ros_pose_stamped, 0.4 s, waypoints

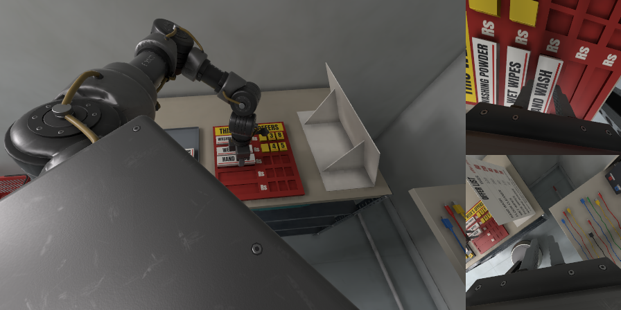R 624 -274 470, 23 19 -96, 47 -88 -6, 20. L 414 309 50, 0 0 -100, -65 -76 0, 39. Base. Head 44 58. Camera 101 47 719, 38 37 -85, 70 -72 0
right_pose: {position: {x: 0.6244, y: -0.2745, z: 0.4698}, orientation: {x: -0.961, y: -0.233, z: -0.135, w: 0.064}}
right_gripper: {position: 0.0201}
left_pose: {position: {x: 0.4138, y: 0.3093, z: 0.0504}, orientation: {x: -0.939, y: 0.345, z: 0.000, w: 0.000}}
left_gripper: {position: 0.0391}
base: {forward: 0.0000, left: 0.0000, turn_left: 0.000}
head: {pan: 0.770, tilt: 1.007}

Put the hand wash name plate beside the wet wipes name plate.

right_pose: {position: {x: 0.6238, y: -0.2737, z: 0.4704}, orientation: {x: -0.961, y: -0.234, z: -0.135, w: 0.064}}
left_pose: {position: {x: 0.4137, y: 0.3091, z: 0.0425}, orientation: {x: -0.937, y: 0.349, z: -0.004, w: -0.001}}
left_gripper: {position: 0.0311}
base: {forward: 0.0001, left: 0.0001, turn_left: 0.000}
head: {pan: 0.767, tilt: 1.006}
